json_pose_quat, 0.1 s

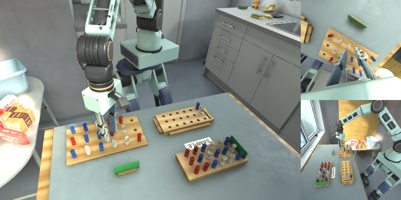R 430 -421 104, 0 1 -100, 50 -86 -1, 30. Base. Camera 828 -549 563, -63 46 -63, 56 83 4
{"arm": {"position": [0.430, -0.421, 0.104], "rotation": [0.003, -0.966, -0.260, 0.000], "gripper": 0.030}, "base": [0.000, 0.000, 0.000]}

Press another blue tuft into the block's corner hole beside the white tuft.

{"arm": {"position": [0.426, -0.449, 0.093], "rotation": [0.000, -0.966, -0.260, 0.000]}}
